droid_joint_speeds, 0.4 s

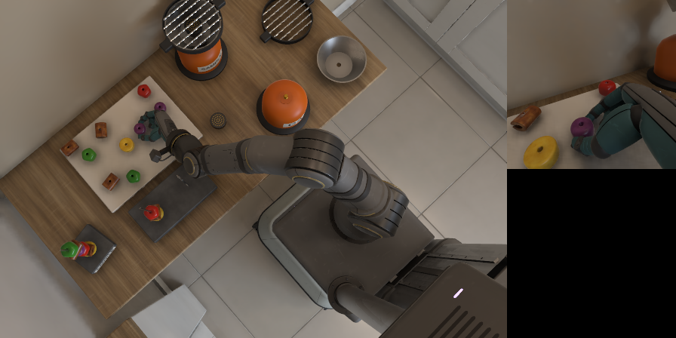R joints -23 34 12 109 51 -35 27, 569 266 22, 52 61 -60, 76 -65 0, 13, tips 13 19 104, 13 53 105, 5 37 59. Torso joints 528. Base. Camera 182 243 1084, 12 -11 -99, -66 -75 0

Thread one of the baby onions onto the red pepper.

[0.00, -0.23, -0.01, 0.12, 0.13, 0.10, -0.13, 1.00, 0.000, 0.000, 0.000, 0.000, 0.000, 0.000, 0.000, 0.000, -0.004, 0.000, 0.000, 0.000, 0.000]
